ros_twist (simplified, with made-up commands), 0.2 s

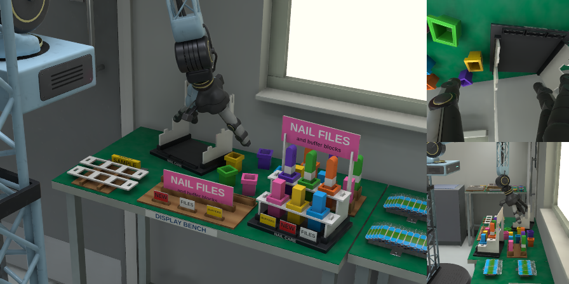R 694 -87 894, 48 2 -88, 12 99 8, 152, tips 0 -92 176, 30 123 158, 0 89 178, -30 125 157. Camera -756 -957 1605, 78 48 -41, 53 -85 2

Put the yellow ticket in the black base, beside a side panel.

twist: {linear: {x: -0.002, y: -0.005, z: 0.035}, angular: {x: 0.03, y: 0.09, z: -0.13}}
gripper: {position: 0.141}
thumb: {thumb_x: 0.000, thumb_y: 0.037, thumb_z: 0.001}
index: {index_x: 0.000, index_y: 0.000, index_z: 0.000}
middle: {middle_x: 0.000, middle_y: -0.033, middle_z: 0.000}
ring: {ring_x: 0.000, ring_y: 0.000, ring_z: 0.000}
